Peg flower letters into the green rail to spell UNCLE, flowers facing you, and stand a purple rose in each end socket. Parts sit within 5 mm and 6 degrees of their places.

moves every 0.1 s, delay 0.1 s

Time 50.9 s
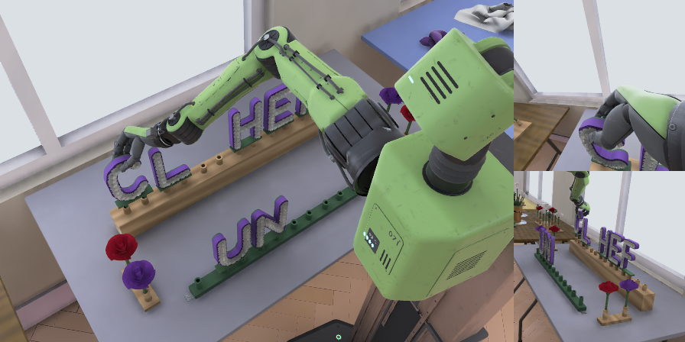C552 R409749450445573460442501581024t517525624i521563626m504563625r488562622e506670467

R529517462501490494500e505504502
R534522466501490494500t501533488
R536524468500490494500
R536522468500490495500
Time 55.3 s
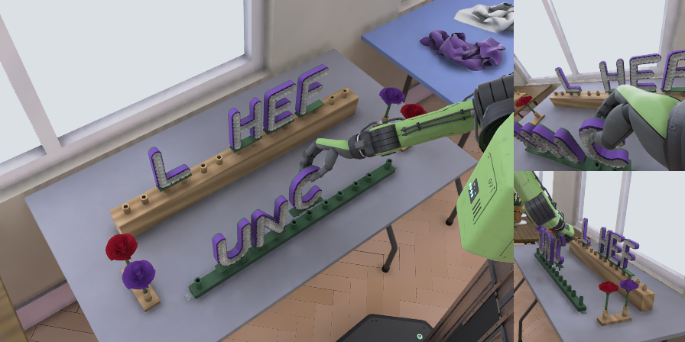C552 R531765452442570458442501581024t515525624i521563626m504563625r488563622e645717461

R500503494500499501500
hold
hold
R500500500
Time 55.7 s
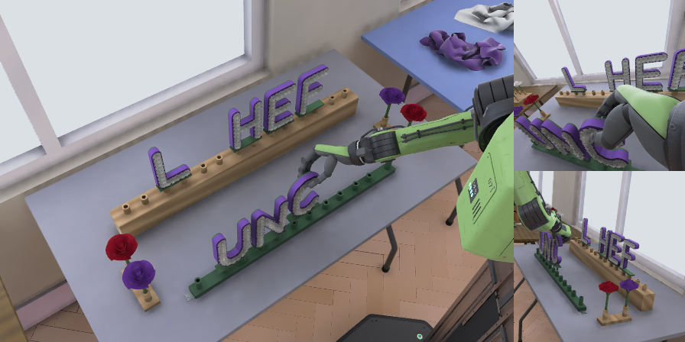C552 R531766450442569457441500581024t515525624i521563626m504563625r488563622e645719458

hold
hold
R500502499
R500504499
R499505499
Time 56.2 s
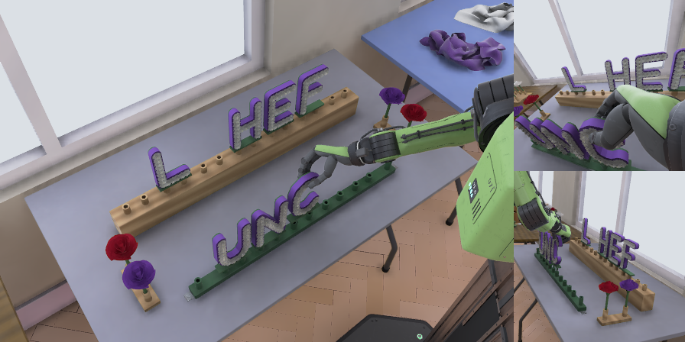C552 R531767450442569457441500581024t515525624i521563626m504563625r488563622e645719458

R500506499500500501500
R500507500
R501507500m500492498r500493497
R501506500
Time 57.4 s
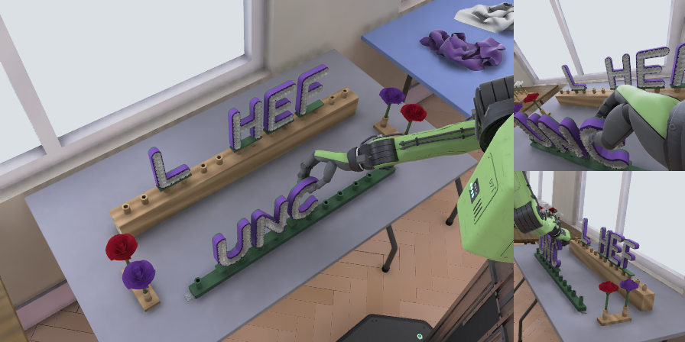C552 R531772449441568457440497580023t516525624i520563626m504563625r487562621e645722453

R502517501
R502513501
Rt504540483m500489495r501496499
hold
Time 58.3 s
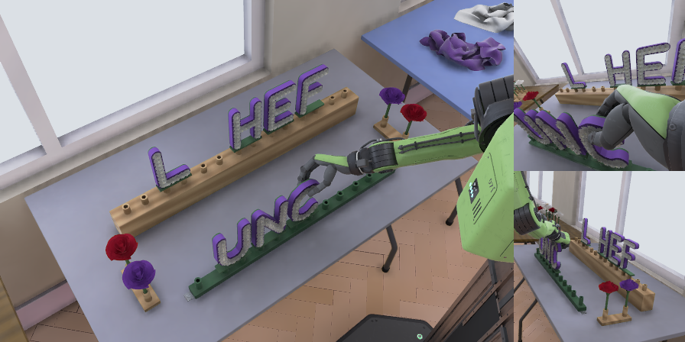C552 R531775449440568457439497580026t517523625i520564626m504563625r487562621e645724451

R502498499t500498500i500504500m500504500r500504500
R501494500t500495499i500509499m500508500r500509500
R500488501499499500500t499488499i500516499m500515500r500516500
R498481502t499484500i500520500m500519501r500516501
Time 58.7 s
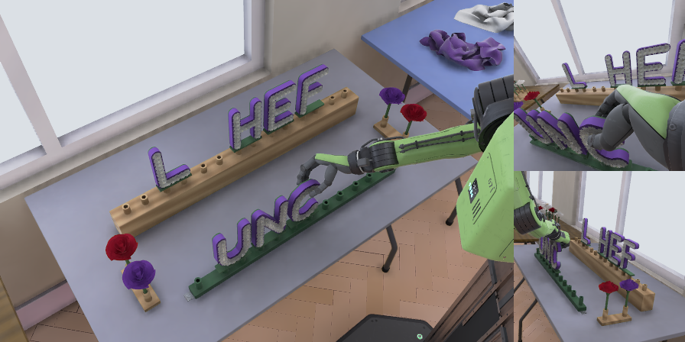C552 R531774449440568457439497579036t516519624i520571625m504570625r487569621e646723452

R495469503t499488500m500516500r500515500
R491459507500499500500r500510500
R487461520500501499500
R485470535500504498500r500503500
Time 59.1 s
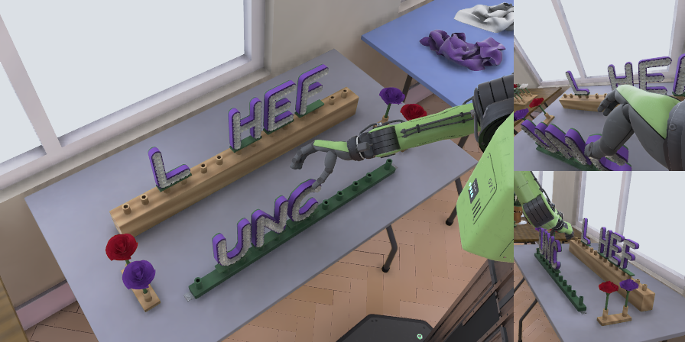C552 R529760451441567455438498578068t515505624i520588626m504588625r487587622e645716462

R485486548500506498500
R488498554500508498500
R492503557500510498500
R496501555501511498500
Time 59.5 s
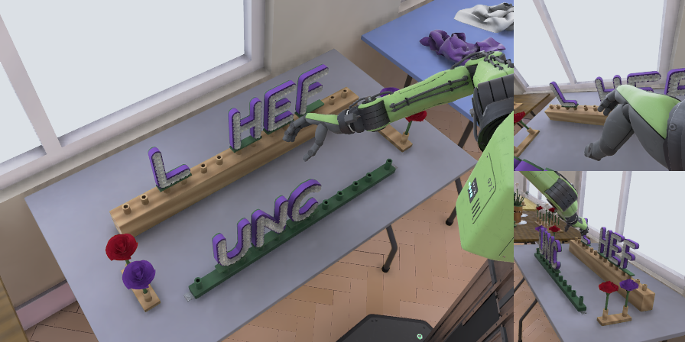C552 R524756472439569461446500584069t515505624i520588626m504588625r487589622e637701479

R498499545501509498500
R499498532501507499500
R499499517
R500499506500502500500
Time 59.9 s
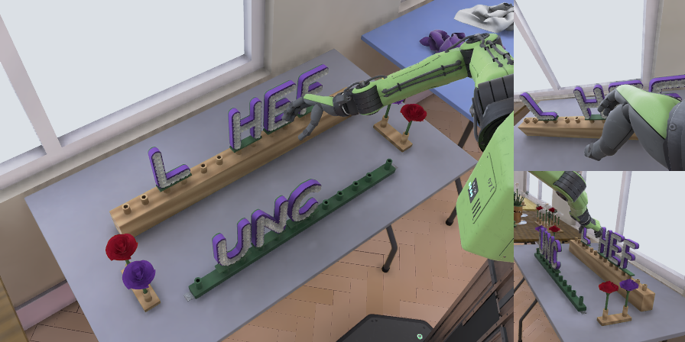C552 R523755489437571469456501590069t515505624i520588626m504588625r487589622e632692485

hold
hold
B501500502
B503500508
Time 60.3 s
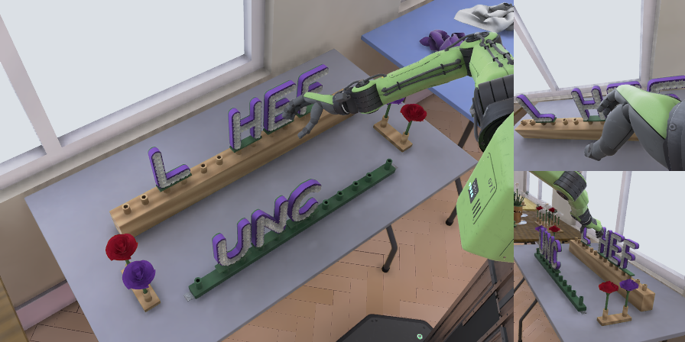C552 R524755489437571469456501590069t515505624i520588626m504588625r487589622e632691485

B509500520
B516500535
B522501546
B527501553
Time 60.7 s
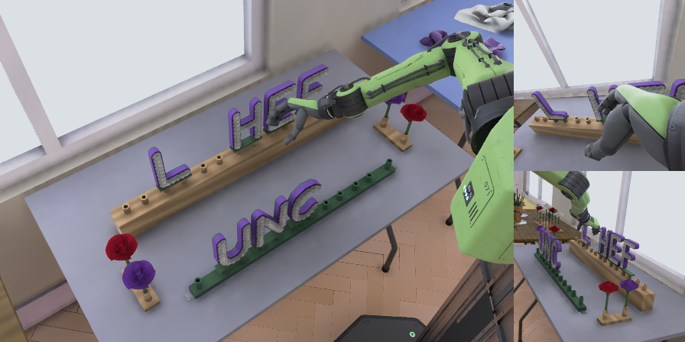C552 R509755481439571463449501586069t515505624i520588626m504588625r487589622e620692486

R498500498 B531501560
B533501565
B533501569
B532501569
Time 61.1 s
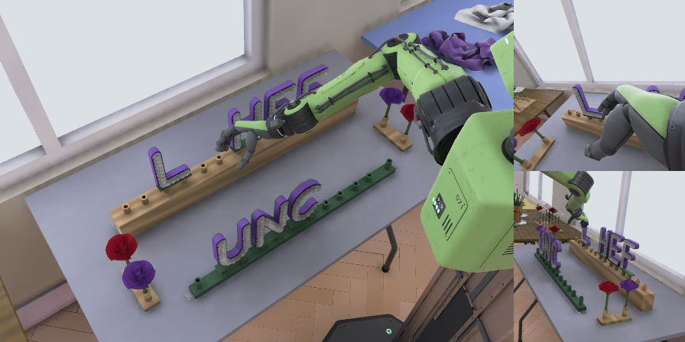C552 R475755457448571452433501574069t515505624i520588626m504588625r487589622e585692484

R500500499 B530501565
B526501557
B521500546
R502499501 B515500534
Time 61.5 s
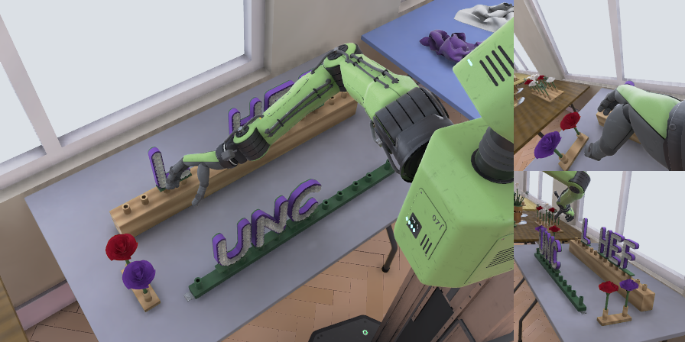C552 R448755428458571443420501560069t515505624i520588626m504588625r487589622e550692475

B509500521
R502499502
hold
hold
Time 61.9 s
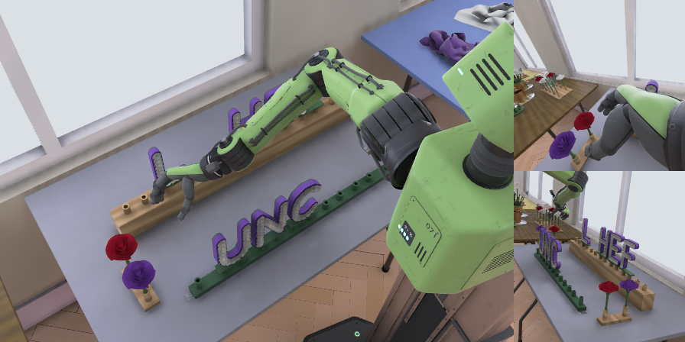C552 R442755420461571442418501557069t515505624i520588626m504588625r487589622e539692470

hold
hold
hold
R500500500
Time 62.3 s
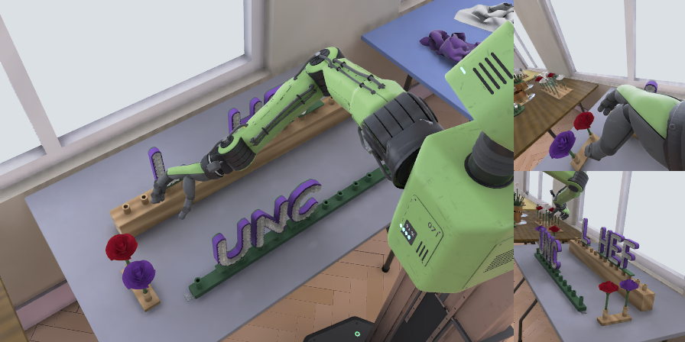C552 R442755420461571441417501556069t515505624i520588626m504588625r487589622e539692470

hold
hold
R494497507500502500500
R487493516500503500500
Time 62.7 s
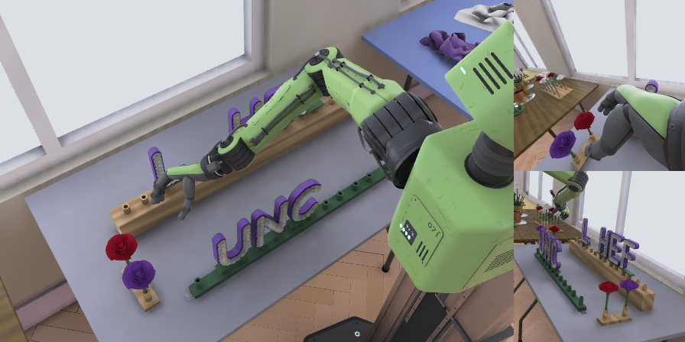C552 R442755420461571441417501556069t515505624i520588626m504588625r487589622e538692470

R478487527501505501500
R473483535501507501500
R471482541501509502500
R472483544501510502500
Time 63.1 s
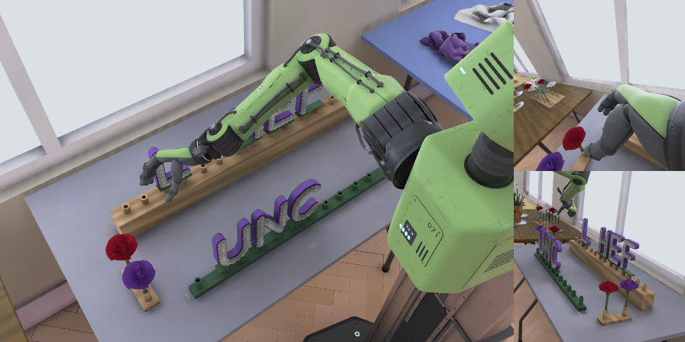C552 R433750433455571445422500563069t515505624i520588626m504588625r487589622e533683472

R475484546501510502500
R479486545501509502500
R485489537501507501500
R491493527501506500500
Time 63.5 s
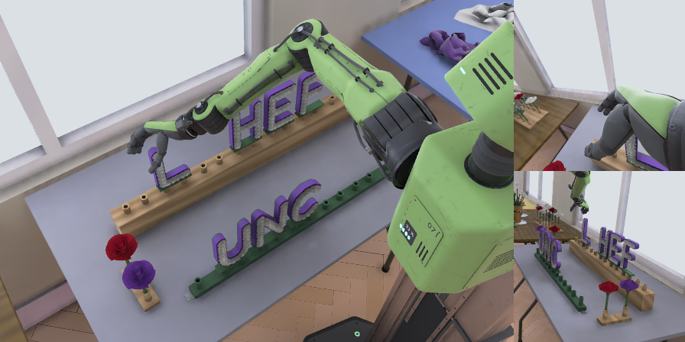C552 R423744452447570453431497573069t515505624i520588626m504588625r487589622e527675472

R496496515
hold
hold
hold
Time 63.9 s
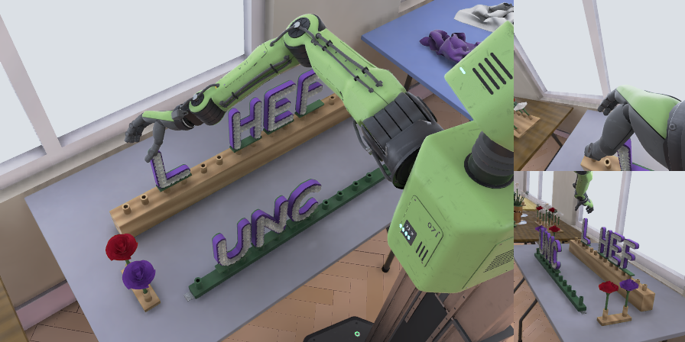C552 R422742457445571455434497575069t515505624i520588626m504588625r487589622e525671472

R502505508499502500500t500507500i501496500m500495500r500495500
R504510517499505500500
R509521522499506500500m500495500r500495500
R514528519499506500500t500505500i500496500m500495500r500495500
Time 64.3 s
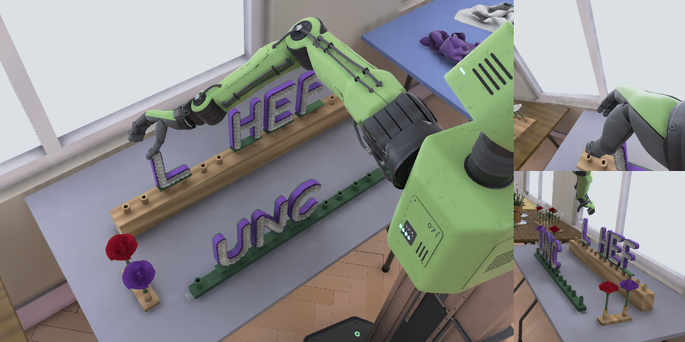C552 R423746463443570457438498579059t515511624i521585626m504584625r487584622e528676472

R515529512498505499500t500505500i500496500m500495500r500495500
R511523505i500496500m500495500r500495500
R507516501500502499500t500504500i500495500m500495500r500495500
R505511500t500503500i500495500m500495500r500495500
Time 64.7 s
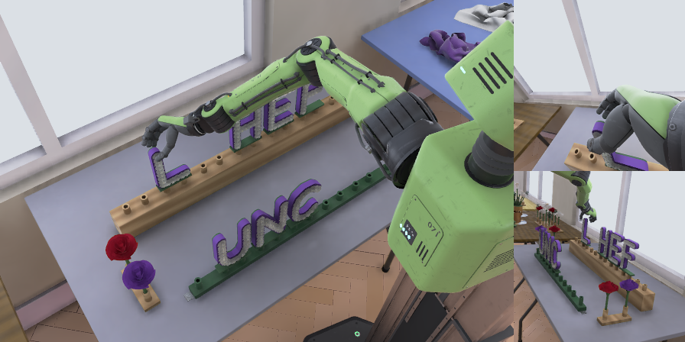C552 R428757466442570459442500582048t515516624i521580626m504578625r487578622e534687471

R503506500500501500500t500504500i500495500m500495500r500495500
Rt500504500i500494500m500495500r500495500
Ri500494500m500495500r500495500
R500499500500500500500t500503500i500494500m500495500r500495500
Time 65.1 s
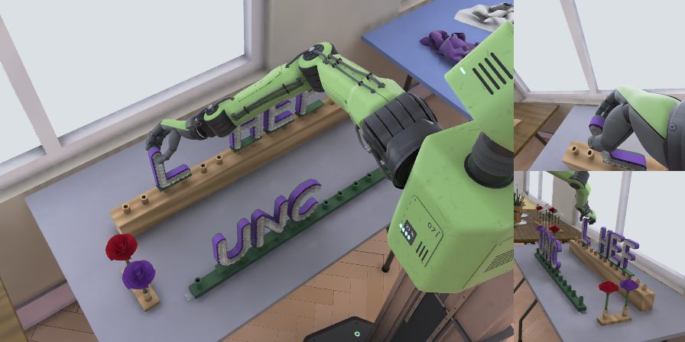C552 R429758466442570459443500582039t515519624i521574626m504572625r487573622e534689470

Rt500503500i500494500m500495500r500495500
Rt500504500i500494500m500495500r500495500
Ri500494500m500495500r500495500
Rt499504500i500494500m500495500r500495500
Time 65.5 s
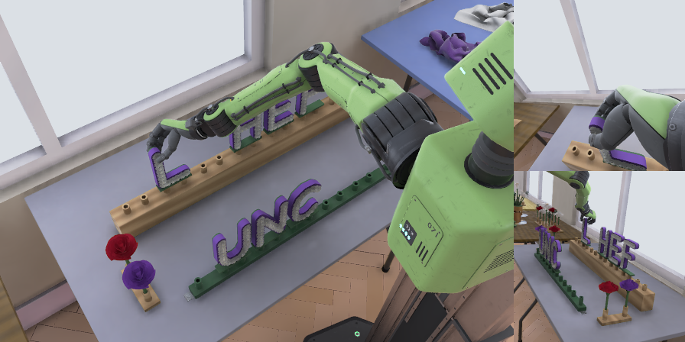C552 R429758466442570459443500582028t516523624i521566626m504566625r488566622e534688470

Rt499500500i500498500m499500500r500494500
Rt501513498i499493498m500498499
Rt502525493i499487495m500495497
Rt503534488i499482493m501491496
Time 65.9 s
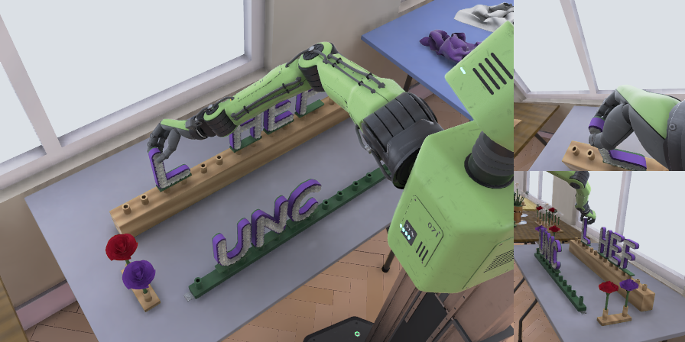C552 R429758466442570459443500582026t515524625i521564626m504565625r487561622e534688470

Rt503531488
Rt503532488i499480492m500489496r501494498
hold
hold
hold
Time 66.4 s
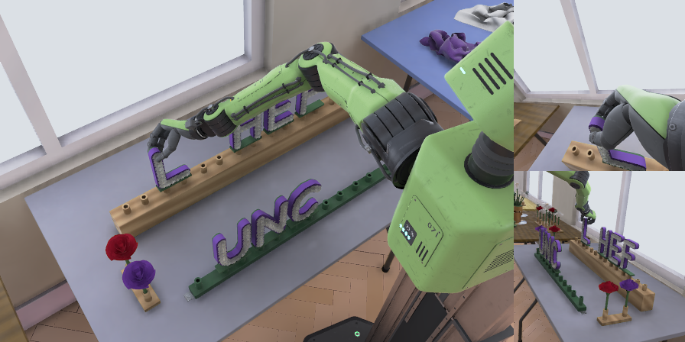C552 R429758466442570459443500582024t516525624i521564625m504564625r487561622e534688470

R500496500
R499491500500500499500
R498485499
R498482497500500498500
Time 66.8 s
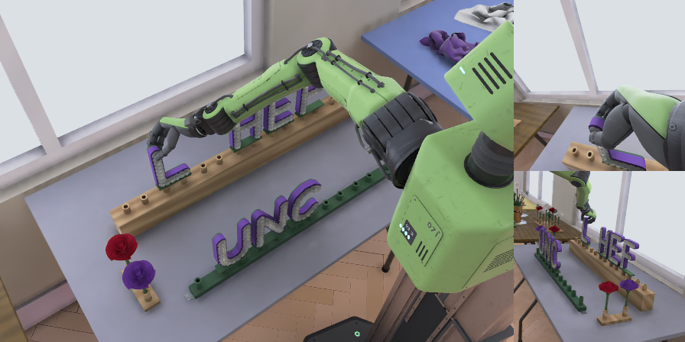C552 R429756466442571460443500582024t516525624i520564625m503564625r487560622e534686471

R498482489500499497500
R500486479500497497500
R507496464500494497500
R515506454499490498500
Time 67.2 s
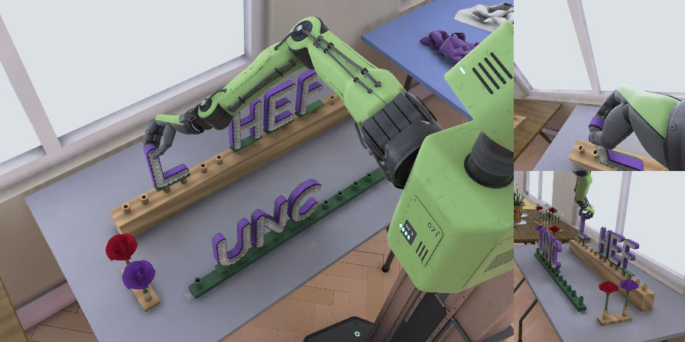C552 R429750458447573457440502580024t517525624i520564625m503564625r488559622e527672472

R522513449499488499500t501532488i500480493m501491497
R525516450498487499500
R527517451498488499500
R529517452498488500500
